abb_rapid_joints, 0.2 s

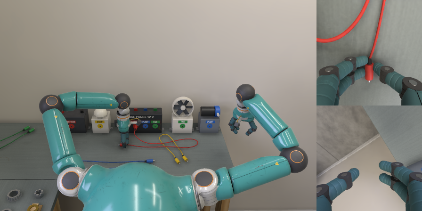R joints 138 106 -64 112 -78 108 151, 471 -388 138, 28 -11 -95, 38 92 0, 32, tips 0 -25 145, 12 24 147, -12 24 146. L joints -13 146 67 110 -57 79 -105, 449 152 17, 1 0 -100, -98 -21 -1, 9, tips 0 14 145, 12 -10 146, -12 -13 146. Torso joints 233. Base. Camera -678 -172 905, 86 12 -50, 15 -99 1
T_ROB_R: MoveAbsJ [138.1,105.6,-63.9,111.7,-77.9,108.3,151.3], vmax, fine, tool0;
T_ROB_R: g_MoveTo 32.0;
T_ROB_R: Set_thumb [0.0,-25.2,145.4];
T_ROB_R: Set_index [11.5,23.9,146.5];
T_ROB_R: Set_middle [-11.5,23.9,146.3];
T_ROB_L: MoveAbsJ [-13.0,145.9,66.8,109.7,-57.1,79.4,-104.5], vmax, fine, tool0;
T_ROB_L: g_MoveTo 8.5;
T_ROB_L: Set_thumb [0.0,14.1,145.3];
T_ROB_L: Set_index [11.5,-10.0,146.2];
T_ROB_L: Set_middle [-11.5,-13.1,146.5];
Set_torso [233.3];
Set_base [0.0,0.0,0.0];

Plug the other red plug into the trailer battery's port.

T_ROB_R: g_MoveTo 32.1;
T_ROB_R: Set_thumb [0.0,-25.9,145.8];
T_ROB_R: Set_index [11.5,25.1,146.8];
T_ROB_R: Set_middle [-11.5,23.9,146.1];
T_ROB_L: MoveAbsJ [-13.1,145.9,66.7,109.9,-57.4,79.2,-104.5], vmax, fine, tool0;
T_ROB_L: g_MoveTo 0.0;
T_ROB_L: Set_thumb [0.0,-6.0,136.3];
T_ROB_L: Set_index [11.5,2.0,140.1];
T_ROB_L: Set_middle [-11.5,0.9,140.5];
